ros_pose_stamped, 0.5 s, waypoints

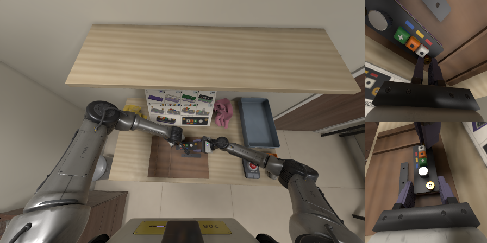R 355 -89 33, 3 86 -50, 100 -3 0, 52. L 380 38 48, 0 0 -100, -50 87 0, 14. Base. Head 0 69. Camera 216 0 833, 36 0 -93, 0 -100 0
right_pose: {position: {x: 0.3554, y: -0.0890, z: 0.0330}, orientation: {x: -0.622, y: -0.603, z: -0.358, w: 0.348}}
right_gripper: {position: 0.0518}
left_pose: {position: {x: 0.3803, y: 0.0379, z: 0.0478}, orientation: {x: -0.258, y: 0.966, z: 0.000, w: 0.002}}
left_gripper: {position: 0.0140}
base: {forward: 0.0000, left: 0.0000, turn_left: 0.000}
head: {pan: -0.001, tilt: 1.200}

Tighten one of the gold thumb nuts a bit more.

right_pose: {position: {x: 0.3553, y: -0.0886, z: 0.0333}, orientation: {x: -0.623, y: -0.602, z: -0.359, w: 0.347}}
right_gripper: {position: 0.0419}
left_pose: {position: {x: 0.3796, y: 0.0390, z: 0.0477}, orientation: {x: -0.260, y: 0.965, z: 0.001, w: 0.002}}
left_gripper: {position: 0.0289}
base: {forward: 0.0000, left: -0.0002, turn_left: 0.000}
head: {pan: -0.003, tilt: 1.200}
